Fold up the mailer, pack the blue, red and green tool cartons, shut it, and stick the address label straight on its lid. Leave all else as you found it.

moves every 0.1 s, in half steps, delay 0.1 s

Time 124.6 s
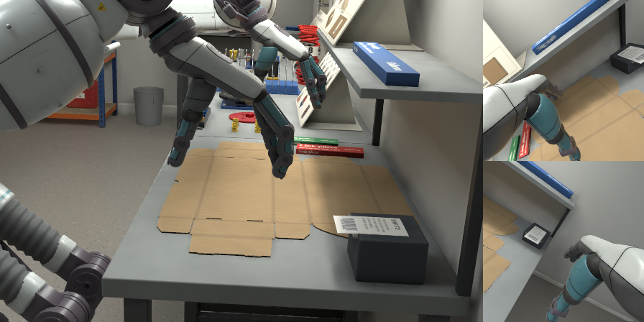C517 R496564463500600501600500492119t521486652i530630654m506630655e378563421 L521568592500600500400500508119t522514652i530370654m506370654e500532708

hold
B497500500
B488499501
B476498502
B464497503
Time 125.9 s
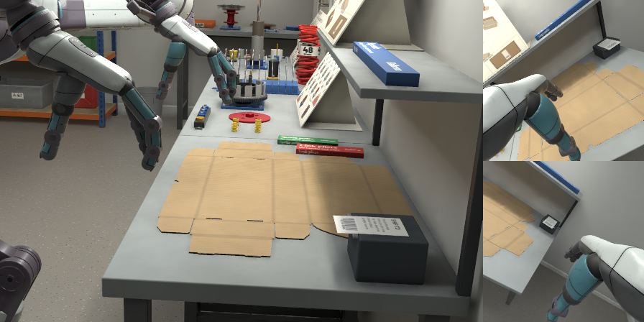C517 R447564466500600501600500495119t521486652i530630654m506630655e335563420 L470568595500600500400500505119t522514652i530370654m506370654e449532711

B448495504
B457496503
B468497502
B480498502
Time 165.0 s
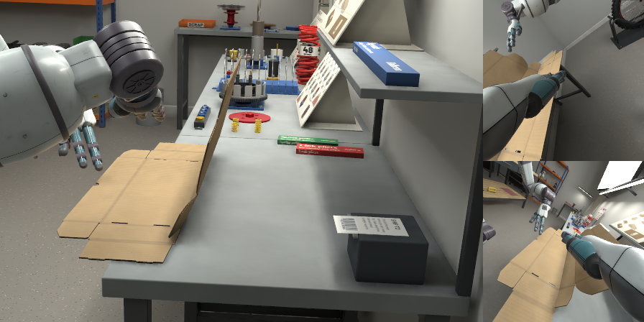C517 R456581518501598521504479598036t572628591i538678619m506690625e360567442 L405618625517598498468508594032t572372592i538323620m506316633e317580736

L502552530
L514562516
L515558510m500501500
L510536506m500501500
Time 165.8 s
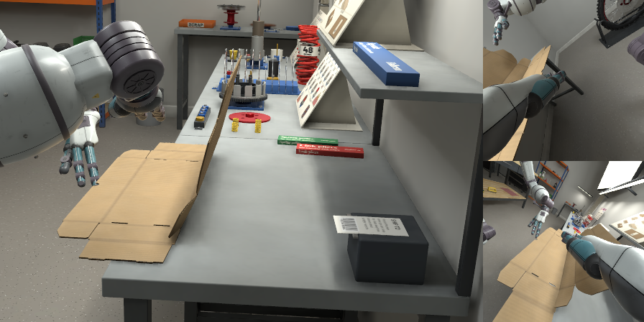C517 R456581518501598521504479598036t572628591i538678619m506690625e360567442 L405632634517599497475507597031t572372592i538323620m506317634e313573741

Lm500500499
Lm500500499
R497496501 Lm500501500
L498500499m500494493
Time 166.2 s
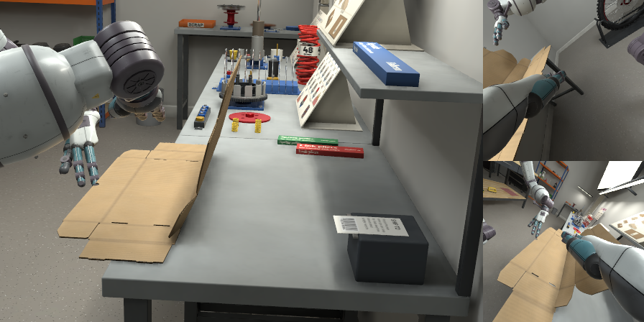C517 R456581517501598521505479598036t572628591i538678619m506690625e360567442 L405632634517599498475507597032t572372592i538323620m506316633e313573741

hold
hold
Lm500501500
Lm500501500
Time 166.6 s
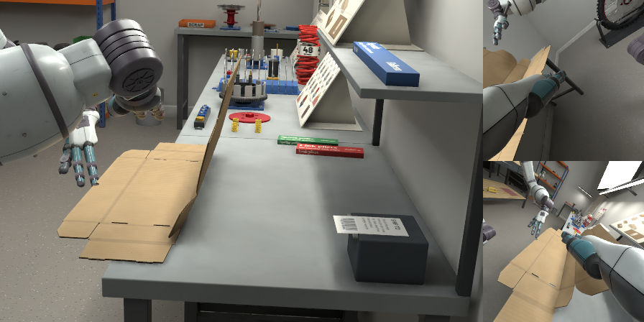C517 R456581518501598521505479598036t572628591i538678619m506690625e360567442 L405632634517599498475507597034t572372592i538323620m506313630e313573741

Rt511493504i497495506m499493507 Lm500501500
Rt527464523i491481518m499456527 Lm500493492
Rt519429545i487467526m500395517
Rt480400555i489467523m502380465
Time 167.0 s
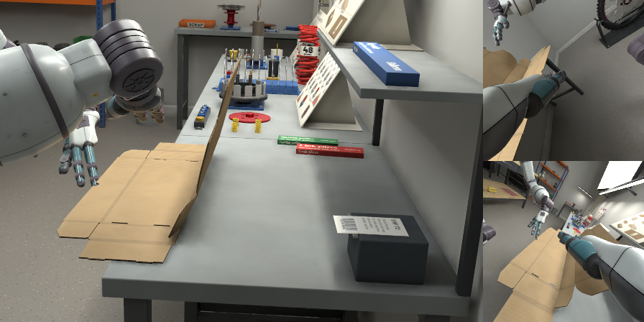C517 R456581518501598521505479598035t586617599i534671627m506675639e360567442 L405632634517599498475507597031t572372592i538323620m506317634e313573741

Rt429400539i493471515m503420439 Lm500500499
Rt431428516i497483508 Lm500500499
Rt462463499 Lm500501500
Rt490484496 Lm500494493
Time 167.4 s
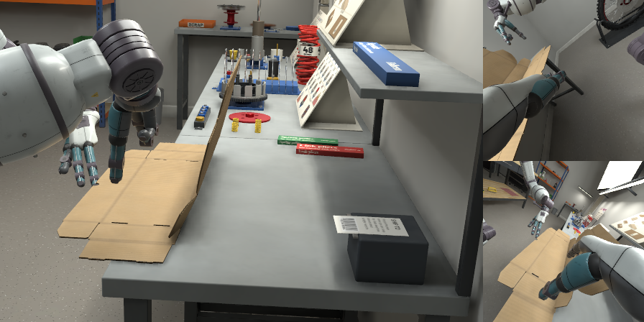C517 R456581517501598521504479598072t537501656i522632652m508555596e360567442 L405632634517599498475507597032t572372592i538323620m506316633e313573741

Rt494495498
Rt494498499
Lm500501500
Rt498503501i500495502 Lm500501500
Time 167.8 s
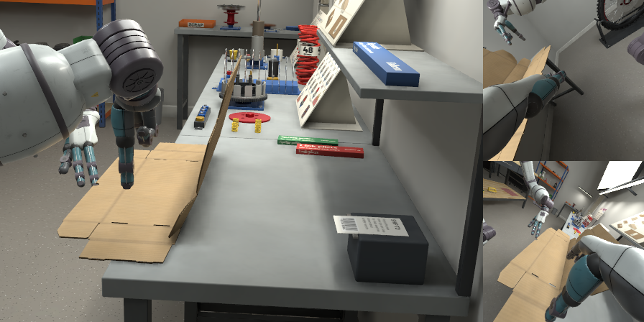C517 R456581518501598521504479598085t523487652i522630653m509555593e360567442 L405632634517599498475507597034t572372592i538323620m506313630e313573741

R500504522498500499500t499502501i500497501 Lm500501500
R501510555494500498500t500504501i500501500 Lm500493492
R502516579492500497500t500504501i500501500
R503516585493502496500i500498501
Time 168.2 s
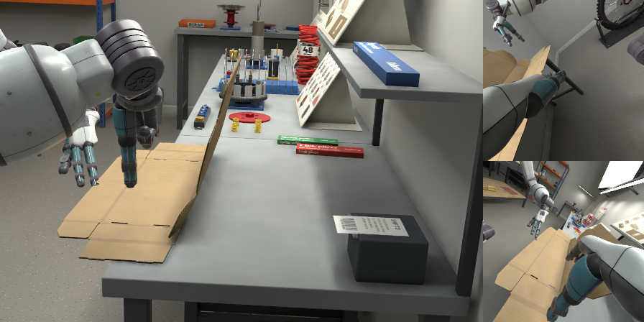C517 R456582522502598519504481598081t522489653i522626654m509555593e361568443 L405632634517599498475507597032t572372592i538323620m506317634e313573741

R501518584492502495500t500511503i500486504m500500498 Lm500500499
R502516582492502495500t500502500i500499500m500499500 Lm500500499
R502516582493500496500t500502499i500500499 Lm500501500
R502518582493500496500i499500499m500500501 Lm500494493
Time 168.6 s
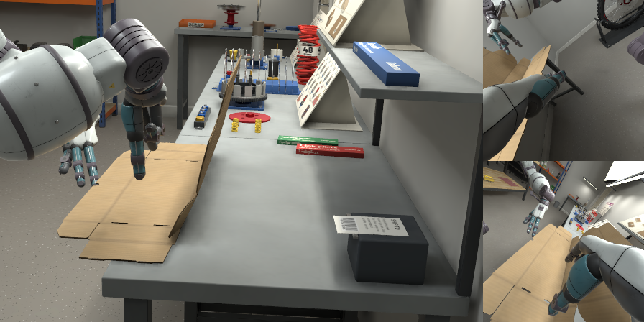C517 R456585540505599513505487599069t522497655i522619656m509554592e368572450 L405632634517599498475507597032t572372592i538323620m506316633e313573741

R501518584492502495500t500502499i500496500
R501516584492502495500t500505500i500495500
R501516584493500496500t500506500i500496500 Lm500501500
R502516582493500496500t500506500i500496500 Lm500501500
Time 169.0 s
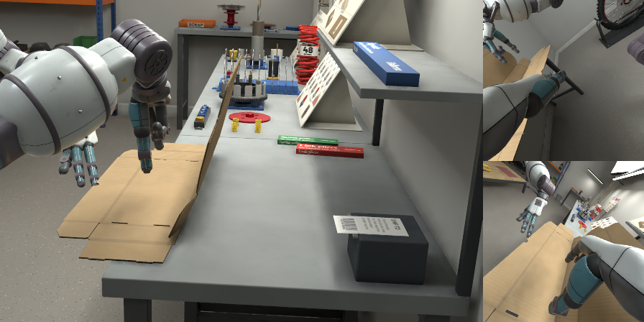C517 R457589557508599507505493600067t522498653i522617655m509554593e376576459 L405632634517599498475507597034t572372592i538323620m506313629e313573741

R503520580492502495500t500505500i500496500 Lm500501500
R504528576492502495500t500505500i500496500 Lm500493492
R506538565i500496500
R508552550497500498500t500508500i500493500m500500498
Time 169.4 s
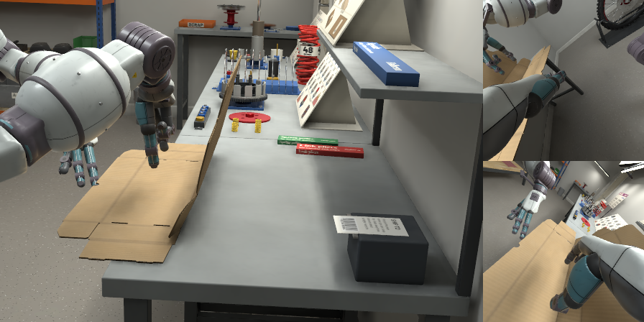C517 R458594575511599500506499600056t522506653i522611655m509554593e384581472 L405632634517599498475507597033t572372592i538323620m506315632e313573741

R509566539t500516500i501485500m500499496 Lm500500499
R510576533501500498500t499500500i500499500m500500501 Lm500500499
R509570523t499493500i499505500m500500502 Lm500501500
R506554513 Lm500495493
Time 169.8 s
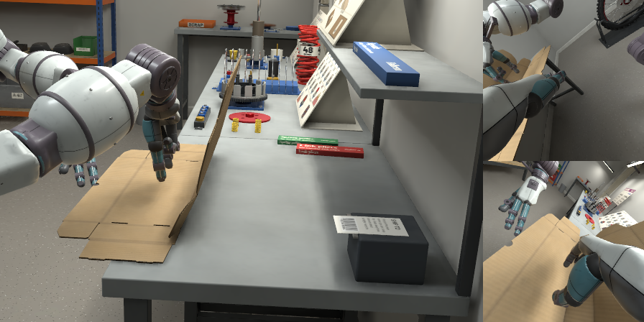C517 R460606583511599499506500600041t522516653i522601655m509554591e384585477 L405632634517599498475507597032t572372592i538323620m506316633e313573741

R502536504t500496500
R500528500
R498520499
Ri501501500
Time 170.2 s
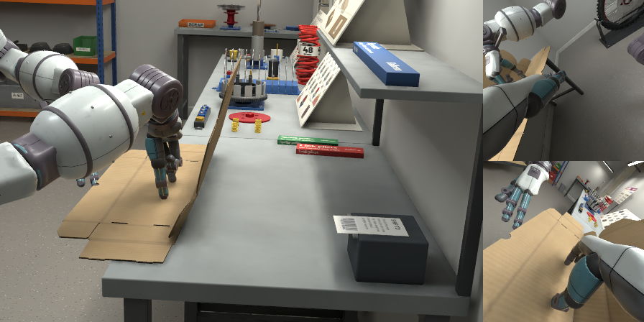C517 R460614585512599500506499600053t521507653i521608655m509554593e382588478 L405632634517599498475507597033t572372592i538323620m506315631e313573741

R501520498 Lm500501500
Lm500496495
Rt501500500 L502500501
R499524497
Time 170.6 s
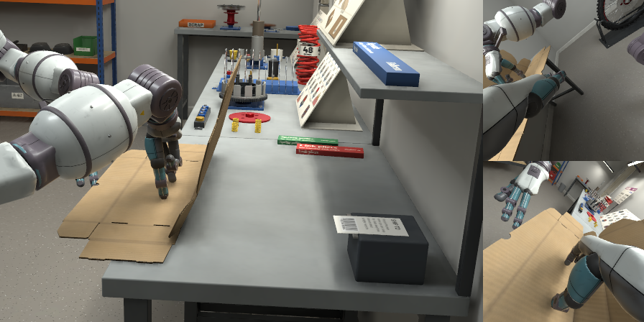C517 R460614585512599500506499600054t521507653i521608655m509554593e382588479 L404632634517599498475507597032t572372592i538323620m506317634e313573741

R499526497i501502500
R499528497t502501500 Lm500501500
R501530498i502502500
Lm500495494
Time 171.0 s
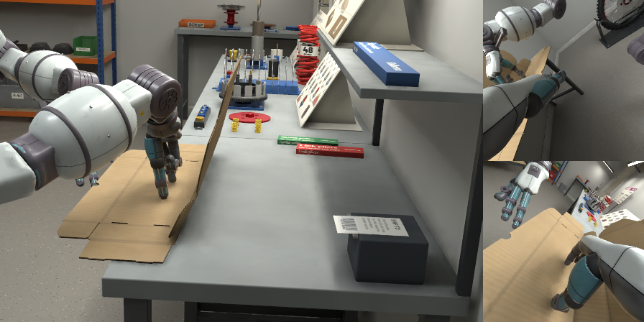C517 R460614585513599500506499600054t521507653i521608654m509554593e382588479 L404632634517599498475507597032t572372592i538323620m506317633e313573741

hold
hold
R499530497 L522500500
R499532497t502502501i502503501 L540500500502502501500m500501500
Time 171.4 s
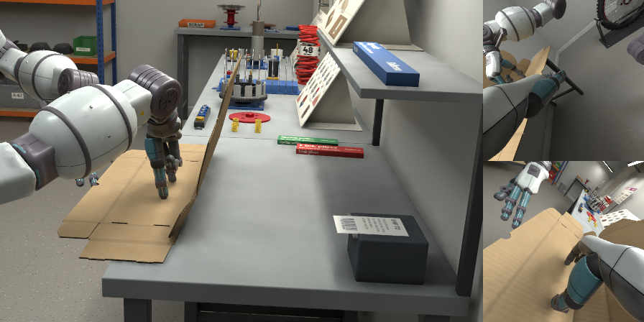C517 R460614585513599500506499600054t521506653i521608654m509554593e382588479 L404632634517599498475507597033t572372592i538323620m506313630e313573741

L549500501
L545498500500502500500m500501500
Ri502503500 L529480502m497493491
L519462503m495490488e513498501
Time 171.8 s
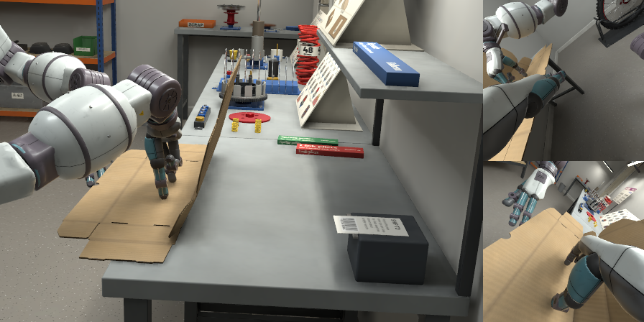C517 R460614585513599500507499600054t521507653i521608655m509554593e382588478 L411631634517599498477506597030t572372592i538323620m512319636e319576739

Rt503501501 L516454501m494489486
L518452497m493490487
L525450497m492490486
Ri503504500 L530454498m491490486
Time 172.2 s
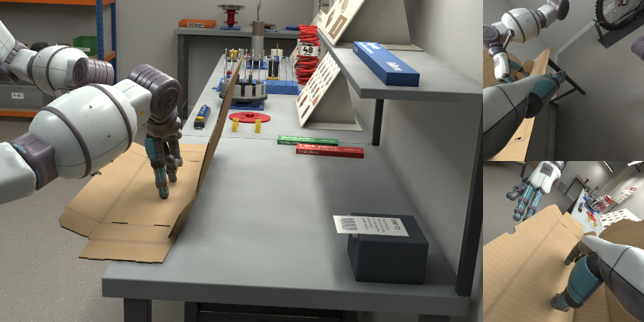C517 R460614585513599499507500600054t521507654i521608655m509554593e382588479 L414623634518598498478505597032t572372592i538323620m514316633e323575740

Rt501501500i501499500 L538458496m490493488
Rt501505500i501494500m500500497 L543464496m489493490
Rt501509500i501490501m500499496 L548472495m488492489
Rt501508500i501493501m500499496 L551480494m488492488
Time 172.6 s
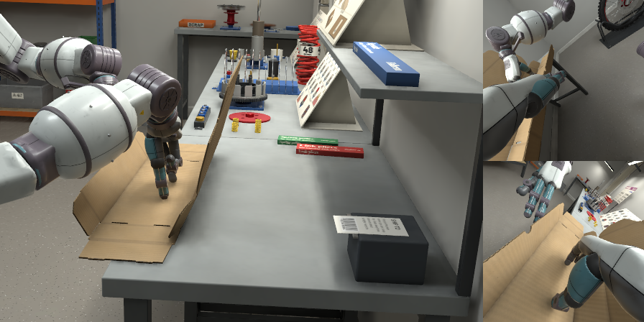C517 R460614585513599499507500600054t520506653i520608654m509554591e382588479 L421615634517599499478505597035t572372592i538323620m509310623e332576739

Rt502506500i502495501m500500496 L553490496m489497495
Rt502505500i502497500m500500496 L557496496m488497496
Rt502503500i502498500m500500496 L554508497m488497498
Rm500501498 L552516497
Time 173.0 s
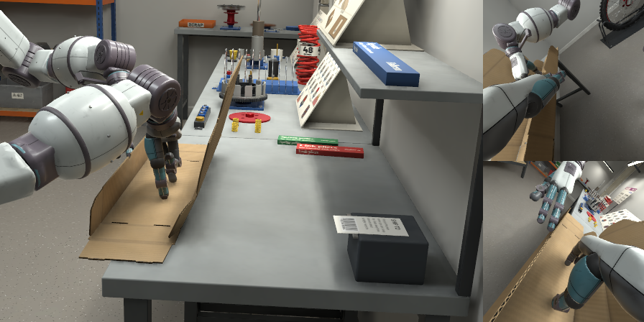C517 R460614585513599500507499600054t520506653i520608654m509554587e382588479 L429613633517599499479505598035t572372592i538323620m508310622e338578736

Ri502499501m500501501 L542522498m489499499
Rm500500503 L534522498m490501501
Rt502502501m500500503 L523516501m490502502
Rm500500503 Lm491503503
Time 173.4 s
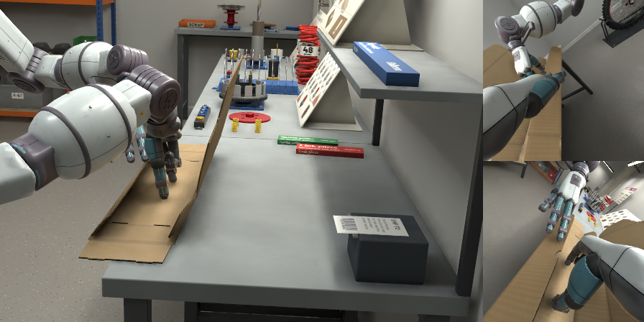C517 R460614585513599500507499600054t520507653i520608654m509554586e382588479 L436616632518598497479507598037t572372592i538323620m505306620e342581732

Lm492502501
Ri502500500m500500502 Lm492502502
Lm493505506
Rt502503500i502499500 L506506502m494506507
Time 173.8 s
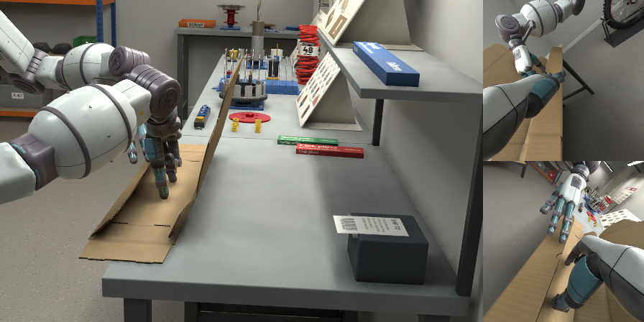C517 R460614585513599499507500600054t520507653i520608654m509554590e382588479 L437616632518598497479507597037t572372592i538323620m503306619e342582732

Rt502502500 Lm495506507
Lm495504505
Ri502499501 Lm496504505
Lm496505506
R500534496 Lm497506508
Ri502500500 Lm497507508
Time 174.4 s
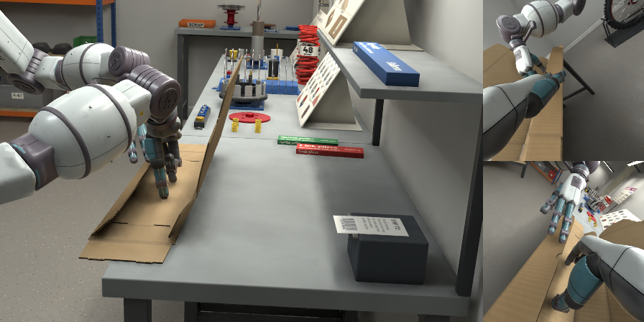C517 R460614585513599500507499600054t520507653i520608654m509554590e382588479 L437616632518598496478508597037t572372592i538323620m504307621e341582732

Rm500500501 Lm497507508
R501534498 Lm497508509
hold
Lm497508509
hold
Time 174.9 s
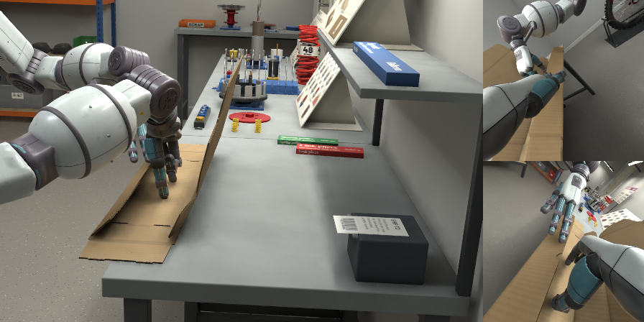C517 R460614585513599499507500600054t520507653i520608654m509554591e382588479 L437616632518598496478508597036t572372592i538323620m505308624e341582732

hold
Lm497508509
hold
Lm497509509
hold
Lm497509509
L502508504m497509509
L490500505
L475492506m498508509
L456488505m498508508e472484518
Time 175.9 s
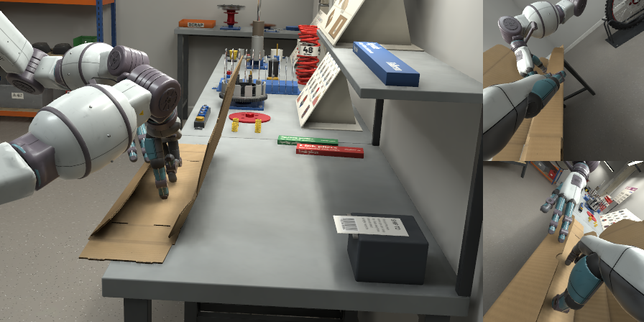C517 R460614585513599499507500600054t520506653i520608654m509554591e382588479 L435615632518598496478508597034t572372592i538323620m505313628e340580734

L444490507m499505506
L436504507m499503503
L436516511m499502502
L443518537m500497496
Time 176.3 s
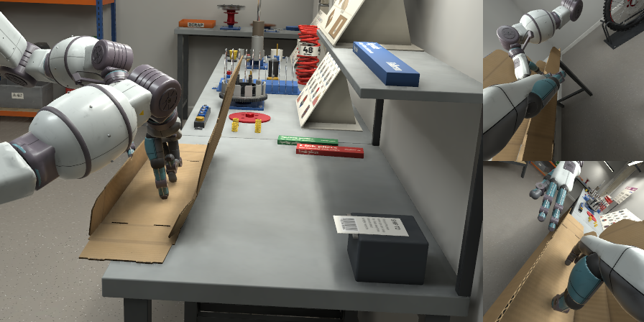C517 R460614585513599499507500600054t520506653i520608654m509554591e382588479 L425613633518598497477507597031t572372592i538323620m505318634e333576738

L453512567m501493492
L467506581m502493492e443402556
L480502580e454406546
L488500578m501498498e459418535
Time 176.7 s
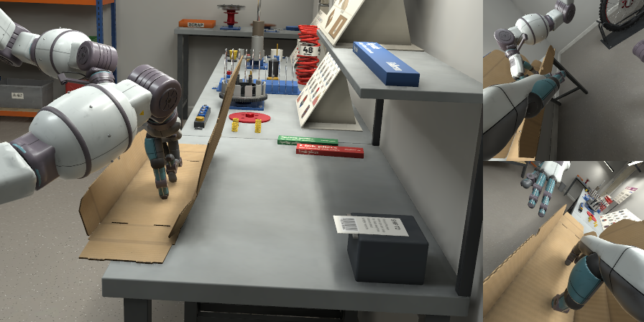C517 R460614585513599499507500600054t520506653i520608654m509554591e382588479 L414615645518598497476507597034t572372592i538323620m505313628e320561748

L489500576e447456516
L488502575e427510492
L489502581e421540476
L496500595499502502500e433528479
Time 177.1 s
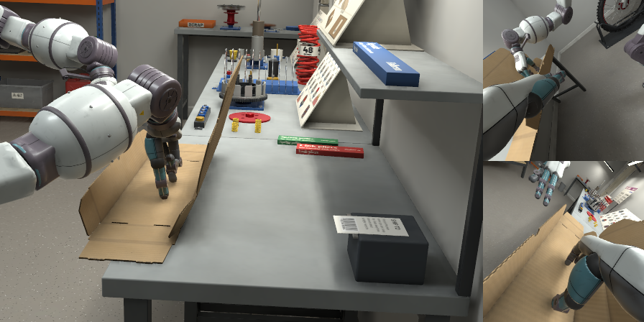C517 R460614585513599500507500600054t520506653i520608654m509554591e382588479 L411614661518598497476507597035t572372592i538323620m506311625e307552752

L507500609497504505500e455510488
L521502613494506506500e479502496
L529502604490504508500e503502499
L530500571484494514500e517502504
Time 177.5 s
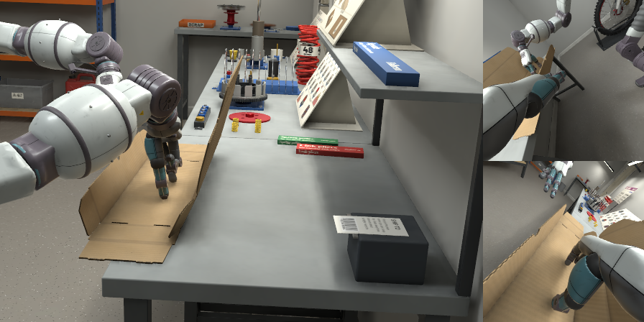C517 R460614585513599499507500600054t520506653i520608654m509554591e382588479 L411614682516598493479511597035t572372592i538323620m506311626e296556748

L527496536479484522500
L523494508473474531500
L521492492470470533500
L520494484469468535500
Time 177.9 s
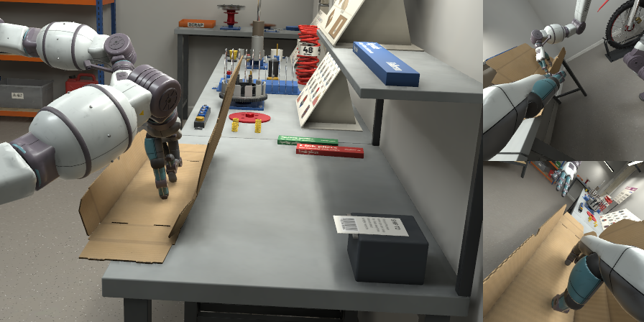C517 R460614585513599499507500600054t520506653i520608654m509554591e382588479 L416612690502597475464524590035t572372592i538323620m506311626e301558748

L520494484470468533500
L519494486470468533500
L517496485468468532500
L517496485467468533500e496516491
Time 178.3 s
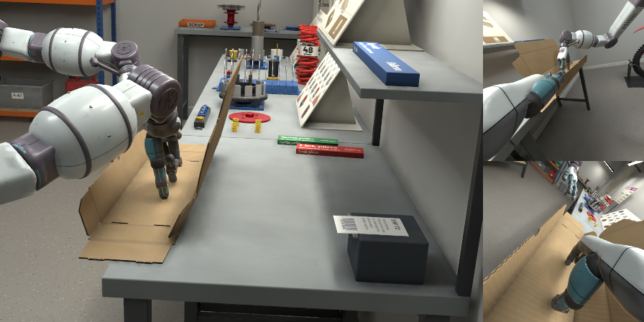C517 R460614585513599500507500600054t520506653i520608654m509554591e382588479 L418610687489589456442530576035t572372592i538323620m506311626e303560748

L517496485467468533500e495512492
L517496485468468532500
L515498484468468532500
L515498484470468533500
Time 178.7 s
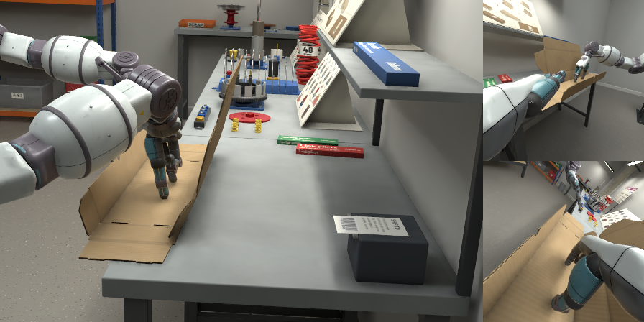C517 R460614585513599499507500600054t520506653i520608654m509554591e382588479 L421607683482572433419528552035t572372592i538323620m506311626e302563746

L514498485470468533500
L512496484468468532500
L512496481468468532500e471508489
L512496481468468532500e471502493
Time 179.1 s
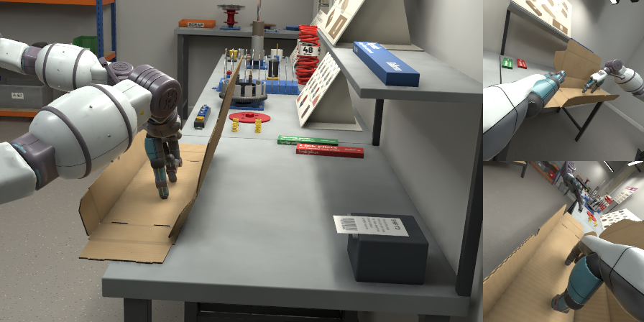C517 R460614585513599499507500600054t520506653i520608654m509554591e382588479 L423605678486548413404514523035t572372592i538323620m506311626e296566743

L511498483472470529500
L508502491484482518500
hold
hold
